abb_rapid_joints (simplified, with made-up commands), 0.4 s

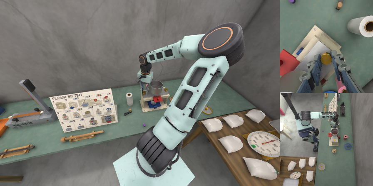R joints 81 43 69 112 -47 60 -115, 419 -214 187, 1 0 -100, 81 58 1, 25. Torso joints 371. Base. Camera -12 93 728, 59 -36 -73, -52 -85 0
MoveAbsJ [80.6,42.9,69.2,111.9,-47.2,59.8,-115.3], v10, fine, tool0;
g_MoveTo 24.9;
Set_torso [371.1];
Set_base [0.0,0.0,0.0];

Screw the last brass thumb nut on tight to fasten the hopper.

MoveAbsJ [80.1,43.3,68.4,112.2,-47.8,59.1,-114.9], v20, fine, tool0;
g_MoveTo 19.5;
